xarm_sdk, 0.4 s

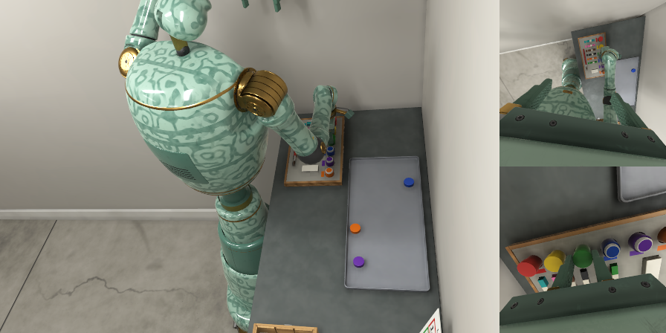R 395 -196 53, 0 1 -100, -91 -41 -1, 34. L 345 -47 637, 0 0 -100, 0 -100 0, 110. Base. Camera -741 -917 1390, 48 51 -72, 53 -82 -23
right.set_servo_cartesian([394.9, -196.1, 53.2, -179.6, 0.5, -66.1])
right.set_gripper_position(260)
left.set_servo_cartesian([345.0, -47.2, 637.3, 179.9, 0.1, 0.0])
left.set_gripper_position(850)
base.move(0.0, 0.0, 0.0)

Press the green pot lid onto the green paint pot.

right.set_servo_cartesian([395.4, -195.8, 48.3, -179.5, 0.4, -66.0])
right.set_gripper_position(175)
left.set_servo_cartesian([345.2, -47.5, 637.2, 180.0, 0.1, 0.0])
